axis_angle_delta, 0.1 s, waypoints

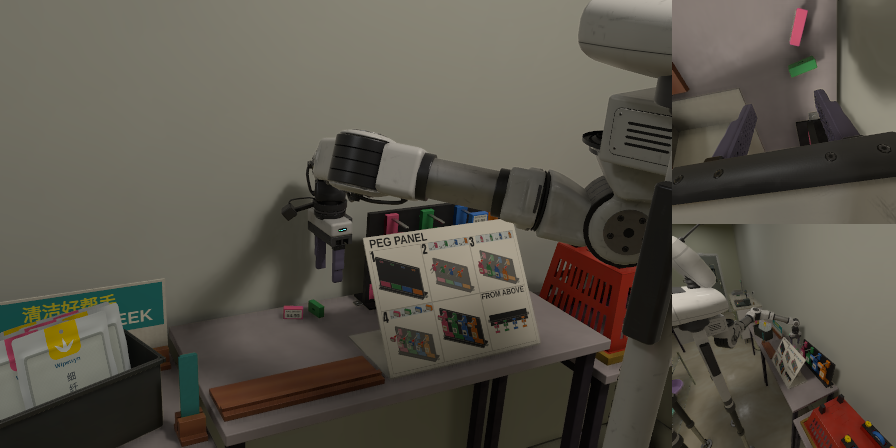R 833 -24 116, -1 -2 -100, 96 -27 -1, 66. Base. Camera -144 892 702, 68 -65 -34, -68 -73 4

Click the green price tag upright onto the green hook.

position: 2.4 0.3 -5.4; rotation: 0.08 -0.05 1.00 8.8
base: 0.0 0.0 0.0
